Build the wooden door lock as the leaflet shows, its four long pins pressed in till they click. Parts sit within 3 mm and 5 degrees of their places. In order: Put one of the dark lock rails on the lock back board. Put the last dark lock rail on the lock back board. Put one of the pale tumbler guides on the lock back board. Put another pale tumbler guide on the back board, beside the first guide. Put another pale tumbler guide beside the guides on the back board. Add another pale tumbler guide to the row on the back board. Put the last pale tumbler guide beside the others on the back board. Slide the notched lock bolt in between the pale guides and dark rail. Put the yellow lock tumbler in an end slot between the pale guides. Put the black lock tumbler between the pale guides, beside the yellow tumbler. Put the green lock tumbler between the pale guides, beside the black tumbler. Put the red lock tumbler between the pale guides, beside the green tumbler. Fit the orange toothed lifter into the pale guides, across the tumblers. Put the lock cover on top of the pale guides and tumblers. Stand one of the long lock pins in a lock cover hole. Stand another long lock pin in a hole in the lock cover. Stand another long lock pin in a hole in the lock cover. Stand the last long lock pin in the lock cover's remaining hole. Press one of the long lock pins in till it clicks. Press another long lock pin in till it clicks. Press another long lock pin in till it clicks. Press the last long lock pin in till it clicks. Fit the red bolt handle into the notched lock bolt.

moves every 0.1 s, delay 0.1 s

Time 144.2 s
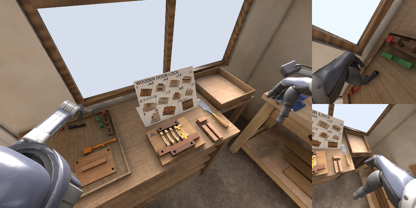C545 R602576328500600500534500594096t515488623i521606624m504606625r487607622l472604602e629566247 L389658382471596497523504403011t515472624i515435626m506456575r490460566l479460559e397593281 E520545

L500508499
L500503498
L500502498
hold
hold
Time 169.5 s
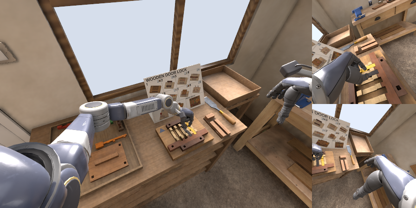C545 R602576328500600500534500594096t515488623i521606624m504606625r487607622l472604602e628566246 L548651365517596478414504450001t515465625i516441626m506457574r490460566l478461560e448587328 E520545

L453466507502484502500t500495500i501506500e455471497
L444475508502481502500t500495499i501506499e453474491
L441483509501480503500t500496499i501506499e457478487
L440489510501478503500t501492497i502509497m500500497r500500498l501500498e459484482
L440492510501476504500t501494498i501507498r500500497e464490480
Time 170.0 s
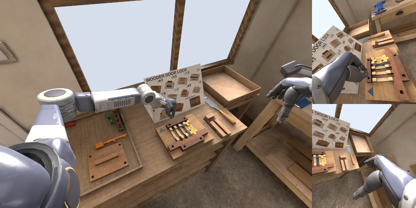C545 R602576328500600500534500594096t515488623i521606624m504606625r487607622l472604602e628566246 L523636370519597487433504426000t515460624i517447626m506457574r490460566l478461560e424572326 E520545

L440495510501475504500m500500497l501500497e468496478
L440498510501475504500t500495499i499501499m500500498r500499498l500499498e474499479
L439500510501475505500t500493499i500504499e477501479
L439500511500474505500i501504499m500500498r500499498e481501481
L440499511500474504500t500496499i500501500m500499500r500501500e484499483
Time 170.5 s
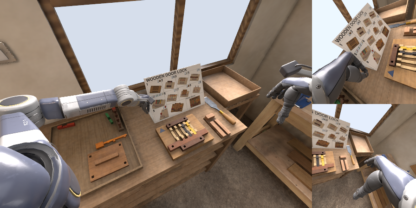C545 R602576328500600500534500594096t515488623i521606624m504606625r487607622l472604602e628566246 L489634377515599498474503404000t515460625i517449625m506457570r490459563l479460556e406569313 E520545

L440499511500474505500t501495498i501503499r500500501e487497486
L440499511499475505500m500500501r500500501e490498488
L440499511499476504500e492497490
L440500511498477504500t500496498i500502499e493496492
L440500511498479504500t500497499i500500499m500500501l501501501e495496494
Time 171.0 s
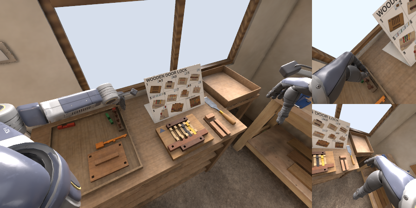C545 R602576328500600500534500594096t515488623i521606624m504606625r487607622l472604602e628566246 L456634384508600503521501402000t515460625i517449625m506456571r490459563l478460556e399568304 E520545

L440499511498481503500t500498499r500500501l501501502e495496494
L441499511499483503500i500499500m500500502r500500502e496496495
L447499510499486503500e498499497
L454498508499489502500l500500501e498498497
L465499505499492501500m500500501e499498499
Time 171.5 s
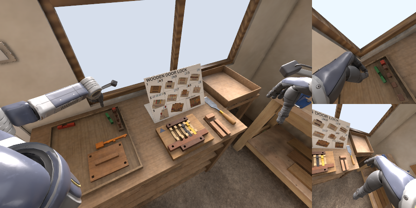C545 R602576328500600500534500594096t515488623i521606624m504606625r487607622l472604602e628566246 L424634390501600501553500415000t514461625i517450625m506456572r490459564l479461558e396566301 E520545

L476499504500495501500t500496499
L489499502
hold
hold
Lt500497499
hold
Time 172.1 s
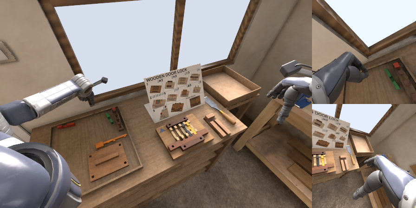C545 R602575328500600500534500594096t515488623i521606624m504606625r487607622l472604602e628566247 L412634392500600500560500420000t514461625i517450625m506456573r490459565l479461559e395566300 E520545

L501499498
L502499498
hold
hold
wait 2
B501499500
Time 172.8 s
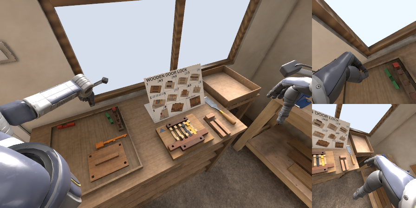C545 R602575328500600500534500594096t515488623i521606624m504606625r487607622l472604602e628566247 L413634392500600500560500420000t514461625i517450625m506456573r490459565l479461559e395566300 E520545

B509492500
B519482499
B526475498
B525476498
B517483499
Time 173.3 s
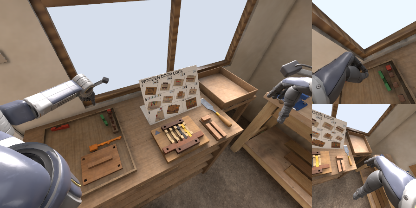C545 R603575328500600500534500594096t515488623i521606624m504606625r487607622l472604602e628566246 L414634393500600500560500420000t514461625i517450625m506456573r490459565l479461559e395566300 E520545

hold
hold
hold
hold
hold
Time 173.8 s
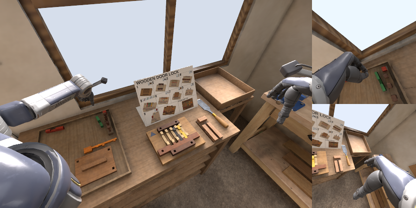C545 R602574327501600500534499594096t515488623i521606624m504606625r487607622l472604602e630566247 L413633392500600501560500420000t514461625i517450625m506456573r490459565l479461559e397566300 E520545

hold
hold
hold
hold
hold
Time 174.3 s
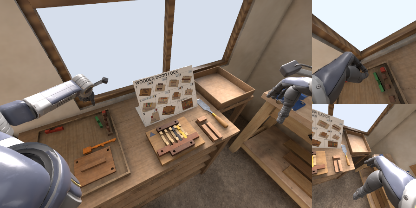C545 R602576328500600500534500594096t515488623i521606624m504606625r487607622l472604602e628566246 L412634392500600500560500420000t514461625i517450625m506456573r490459565l479461559e395566300 E520545

hold
L502500500
R502506500e500505501 L503504500e502505502
R501513499e500513501 L501511499e501513502
R500519498e500520501 L500519498e501521501
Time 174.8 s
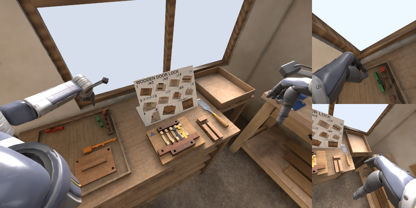C545 R602576328500600500534500594096t515488623i521606624m504606625r487607622l472604602e628566246 L413634392500600500560500420000t514461625i517450625m506456573r490459565l479461559e395565300 E520545

R500523498e500524500 L499524498i500498500e501524501
R500527499e499526500 L500526499e502525502
R500523499e499522500 L500522499e501523502
R500518499e500519501 L501518499e501520502
R500517498e500519501 L500518499e501519501
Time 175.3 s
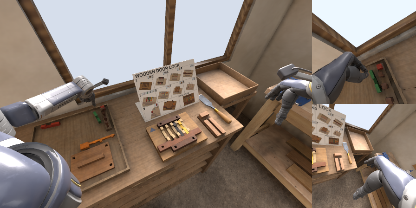C545 R602577328500600500534500594096t515488623i521606624m504606625r487607622l472604602e628567246 L413635392500600500560500420000t514461625i517450625m506456573r490459565l479461559e396566300 E520545

R500515498e500516502 L500515499e501517501
Re500510502 L500507499i500498500e500511501
hold
hold
hold
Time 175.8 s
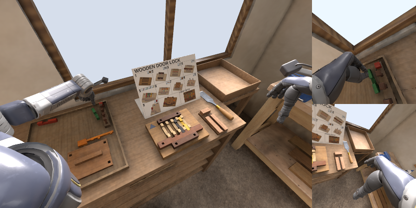C545 R602575328500600500534500594096t515488623i521606624m504606625r487607622l472604602e628566247 L413634392500600500560500420000t514461625i518450625m506456573r490459565l479461559e395566300 E520545

hold
R501501499 Lm500500499
hold
L500501499
L500507499
L500512499
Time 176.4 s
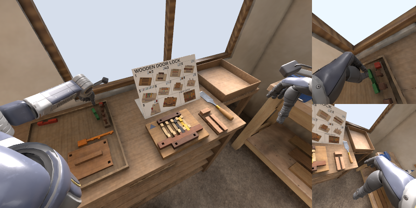C545 R602576328500600500534500594096t515488623i521606624m504606625r487607622l472604602e628566247 L413634392500600500560500420000t514461625i518450625m506456572r490459565l479461559e395566300 E520545

L500516499
L499515499
L500511499
L500506499
L500503499
